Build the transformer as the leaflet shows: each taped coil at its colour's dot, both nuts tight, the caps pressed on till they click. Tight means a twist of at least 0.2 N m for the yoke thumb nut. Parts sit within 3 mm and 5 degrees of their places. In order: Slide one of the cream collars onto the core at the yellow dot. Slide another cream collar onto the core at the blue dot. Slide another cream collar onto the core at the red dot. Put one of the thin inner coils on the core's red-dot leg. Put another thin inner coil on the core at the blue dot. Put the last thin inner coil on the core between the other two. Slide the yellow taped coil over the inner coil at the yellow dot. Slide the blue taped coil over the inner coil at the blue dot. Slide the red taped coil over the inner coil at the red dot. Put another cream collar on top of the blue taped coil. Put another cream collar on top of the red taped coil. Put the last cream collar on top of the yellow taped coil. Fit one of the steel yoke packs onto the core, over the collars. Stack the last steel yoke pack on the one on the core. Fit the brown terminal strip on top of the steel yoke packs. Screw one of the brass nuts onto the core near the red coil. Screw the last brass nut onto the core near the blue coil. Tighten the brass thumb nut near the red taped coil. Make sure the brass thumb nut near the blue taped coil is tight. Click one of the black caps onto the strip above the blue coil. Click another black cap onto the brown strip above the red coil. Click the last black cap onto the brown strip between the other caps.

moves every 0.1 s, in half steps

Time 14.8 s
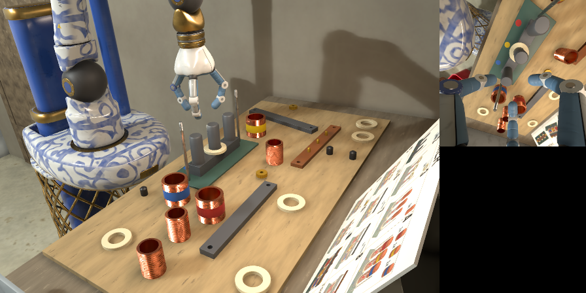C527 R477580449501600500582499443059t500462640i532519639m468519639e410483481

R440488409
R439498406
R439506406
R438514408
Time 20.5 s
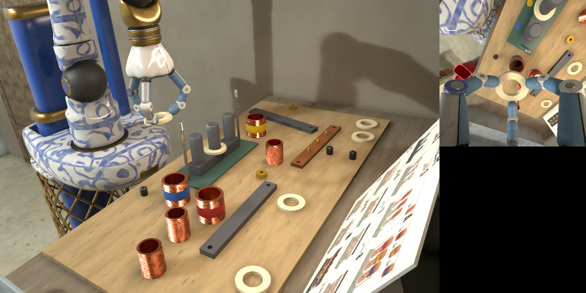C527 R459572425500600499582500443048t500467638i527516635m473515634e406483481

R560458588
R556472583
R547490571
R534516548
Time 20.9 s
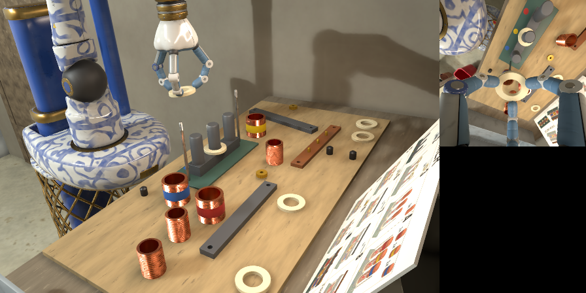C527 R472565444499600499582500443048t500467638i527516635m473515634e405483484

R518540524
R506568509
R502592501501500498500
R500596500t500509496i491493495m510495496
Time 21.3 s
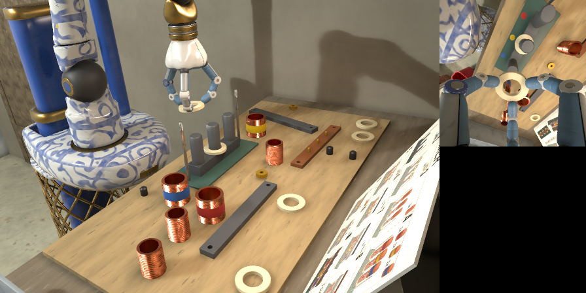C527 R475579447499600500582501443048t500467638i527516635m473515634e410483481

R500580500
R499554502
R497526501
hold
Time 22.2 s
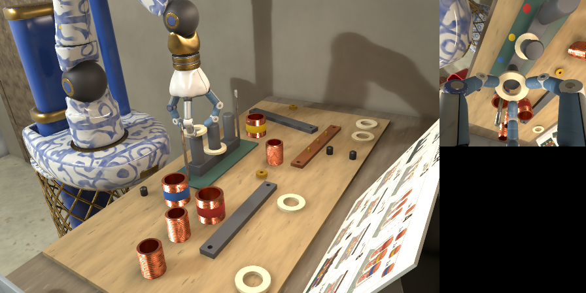C527 R474591447500600500582500443048t500467638i527516635m473515635e414484478

R500516500
R500518500
R500520500
R500532500
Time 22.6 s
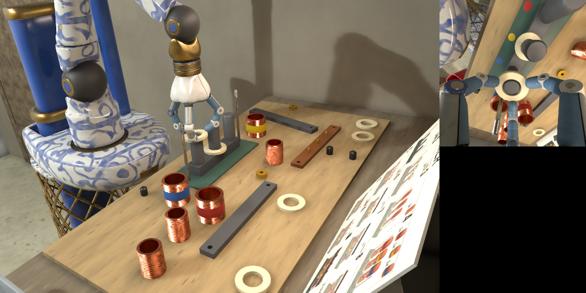C527 R475595447500600500582500443048t500467638i527516635m473516635e416485476

R500548500i491493496m509495497
R500558500
R500558500
R499546502
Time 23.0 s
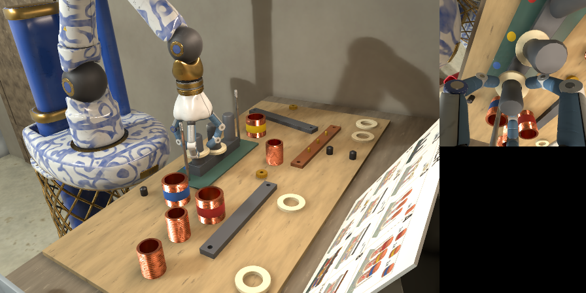C527 R475606447499600500582501443048t500467638i527516635m473516635e423487471

R499532502
R499516502
hold
hold
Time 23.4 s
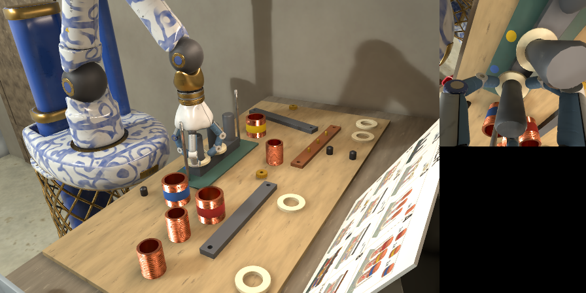C527 R475611447500600500582500443048t500467637i527516635m473516635e426488470

Rt500507496i493494497m507496497
Rt500502499i498498499m502498499
Rt500499501i500500501m500500501
Rt500499502i501501502m499501502
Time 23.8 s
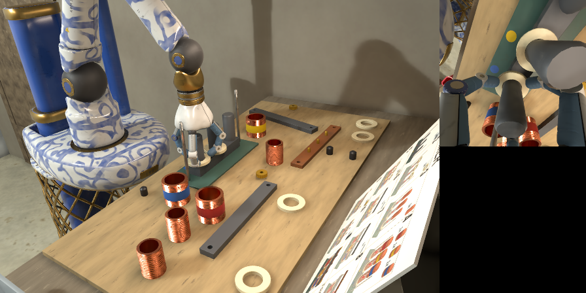C527 R475611447500600500582500443048t500467638i527516635m473516636e426488470

Rt500497503i502501503m498501503
Rt500497503i502501504m498501504
Ri502501502m499501502
Rt500498501m499500500
hold
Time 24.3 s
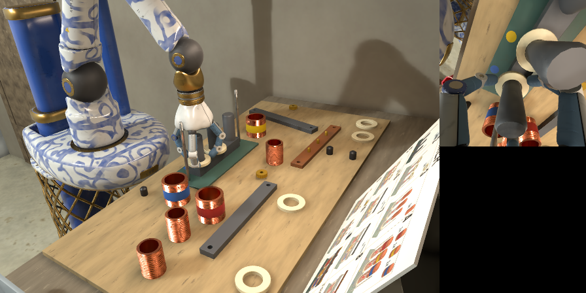C527 R475611447500600500582500443054t500463641i530518639m471517639e426488470

Rm499500500
R501496498t500499499i501501500m498501500
R500476500i502501500
R500452500t500500499m498501500
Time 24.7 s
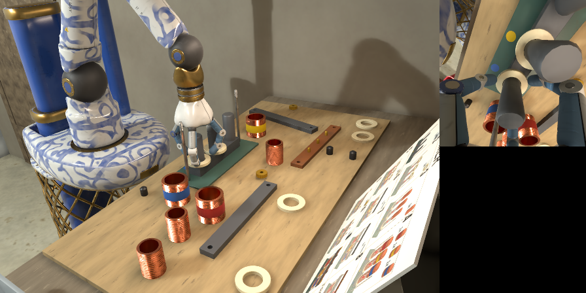C527 R475607447500600500582500443058t500462640i531518639m469518639e425487471

R500426500t500500499
R501408498m499501500
R506402494500506500500
R514400490500514500500
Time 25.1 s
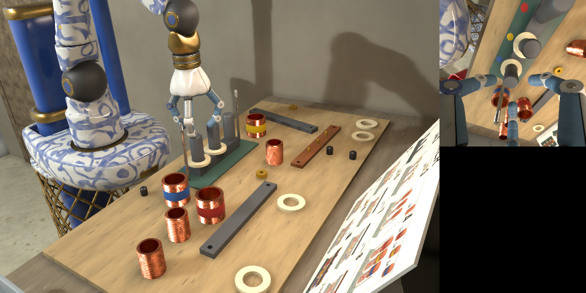C527 R475588446501600500581499441059t500462640i532519639m468519639e414484478

R528412478502522501500
R545430467502526501500
R564454453501530503500
R576474444499532502500
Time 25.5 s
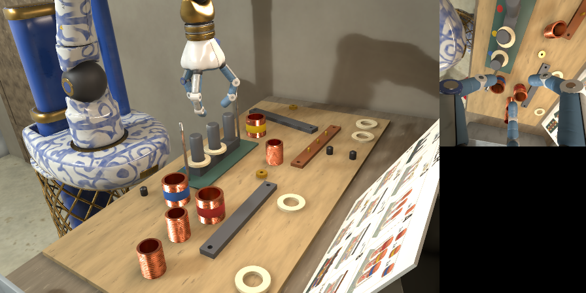C527 R486574439500600500568501426059t500462640i532519639m468519639e417485476

R582496439500532500500
R585514438498532499500
R584532440498530499500
R581542440498530499500
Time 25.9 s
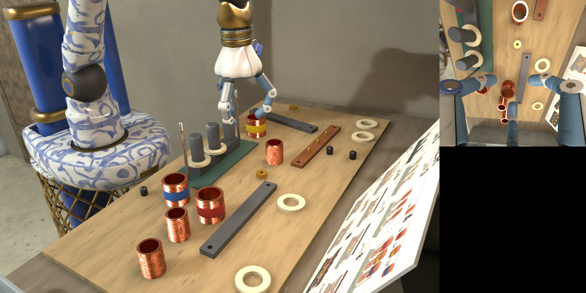C527 R503578426499600501549501413059t500462640i532519639m468519639e434491464

R577554443498532499500
R572562447498532496500
R566572452498532496500
R559580457498532499500
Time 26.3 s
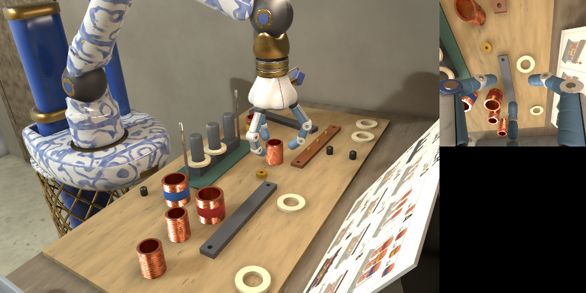C527 R518591415499600501528501404059t500462640i532519639m468519639e450504455

R546590465498532499500
R536594473497530498500
R521582485498520496500
R509566494
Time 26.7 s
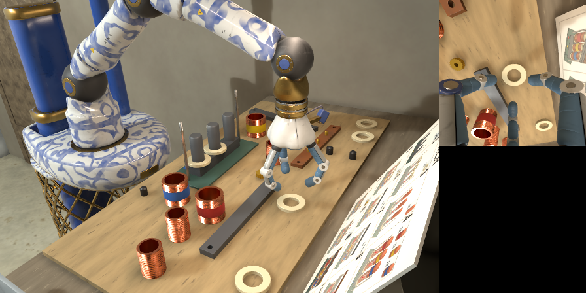C527 R525608410500600500510500401059t500462640i532519639m468519639e460516450

R501540498
hold
R500504500
R500500500500500500500
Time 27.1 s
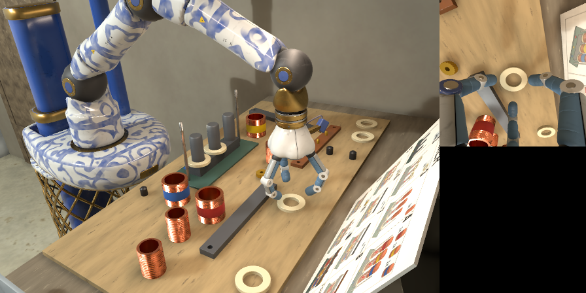C527 R525612410500600500510500401059t500462640i532519639m468519639e461517449

hold
R500500500
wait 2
R499520497
R499540497
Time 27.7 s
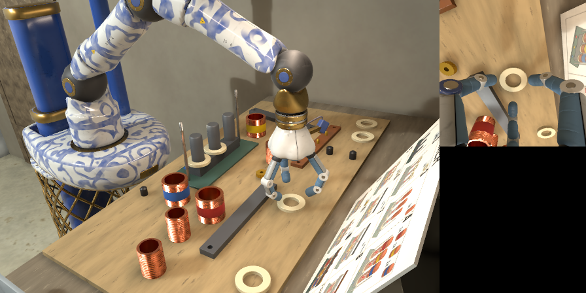C527 R525612410500600500510500401059t500462640i532519639m468519639e462518449

R499542497
R498530499
R498516499
hold
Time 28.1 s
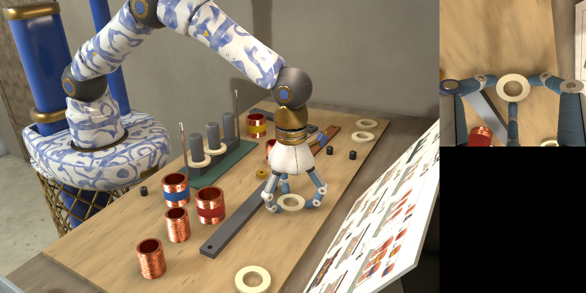C527 R524620410500600500510500401059t500462639i532519639m468519639e463521448

hold
Rt500504496i496497493m504497493
Rt500512494i491495494m509494494
Ri490494495m510494495
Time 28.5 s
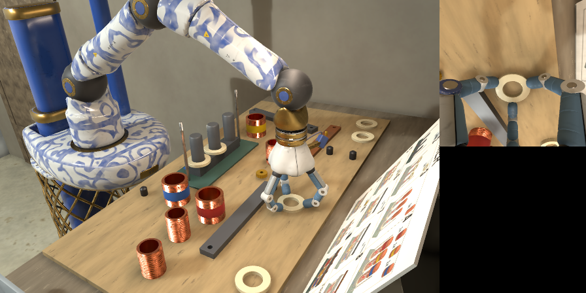C527 R524621409500600500510500401049t500468635i528516634m472516634e463521447

Rt500504500i499499500m501500500
Rt500498503i495497499m504498499
hold
hold
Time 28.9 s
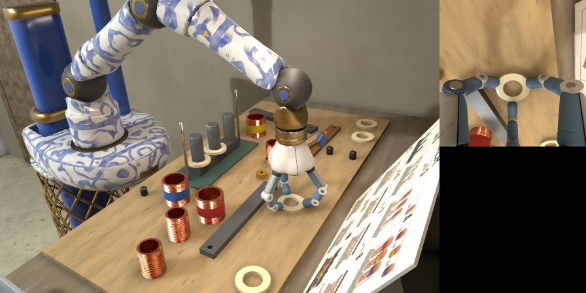C527 R524620409500600500510500401049t500467637i528516635m472515635e463521447

Rt500501501m504499499
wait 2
R501500503t500503499i494497498m505498498
Rt500504499m506498498
R500498500i492496497m507497498
R500496500t500504498i492495496m508497497
